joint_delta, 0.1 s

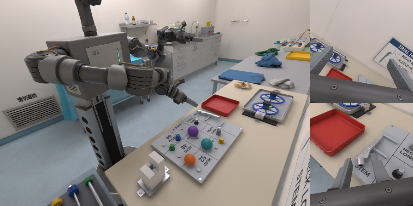R joints 82 -17 -106 86 -60 -65 -37, 540 192 63, 80 32 -51, 50 -82 26, 37. L joints -6 64 59 142 -63 -14 -51, 451 453 376, 98 -20 -7, -16 -92 35, 110. Torso joints 741. Base. Camera 734 -503 489, -48 72 -50, 85 52 -7

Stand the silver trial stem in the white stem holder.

R503498483489529509488500 L500500499499500500499500 B500500500
